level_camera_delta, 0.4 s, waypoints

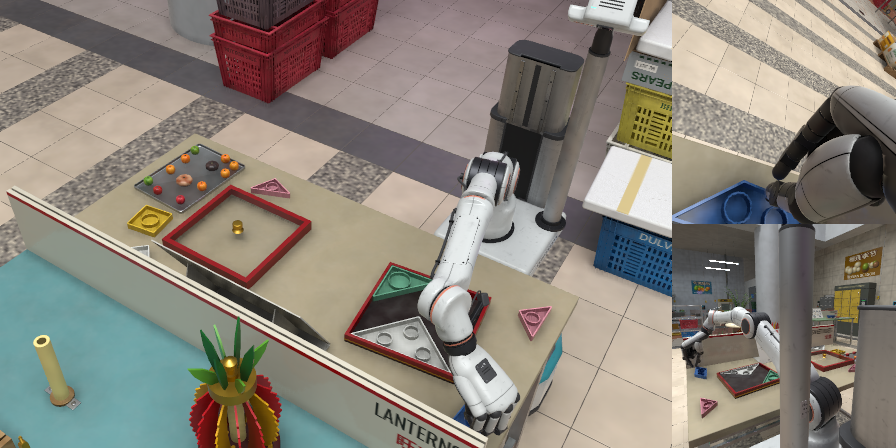R 335 1282 861, -1 100 1, 67 1 -74, 0, tips 21 53 177, 23 80 178, 8 62 105, -14 57 94, -30 55 85. Base. Camera 1348, 2 66 75, 100 -2 0

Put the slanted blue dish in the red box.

R501514497499499499501t500500500i500499499m500500500r500500499l500500500
